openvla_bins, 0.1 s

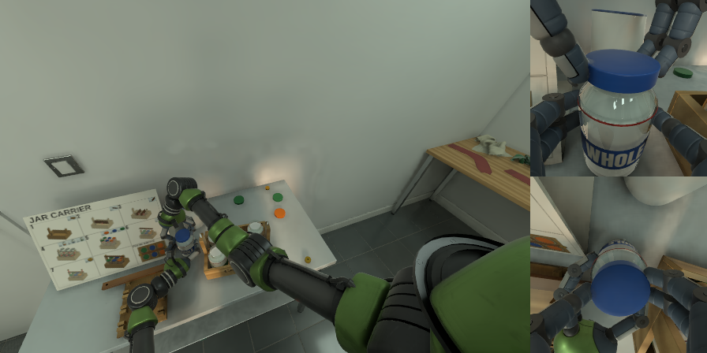R -336 234 780, 2 75 66, 82 -39 42, 48, tips 0 -32 145, 12 32 146, -12 34 147. L -331 279 810, -7 -48 87, 100 -5 6, 63, tips 0 38 144, 12 -42 147, -12 -42 147. Base. Head -20 41. Camera 808, 0 -76 -66

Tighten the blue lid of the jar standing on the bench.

128 128 128 128 141 140 67 128 128 128 128 128 128 128 128 128 128 128 128 128 128 128 97 128 128 128 128 128 128 128 128 128 128 128 128 128 128
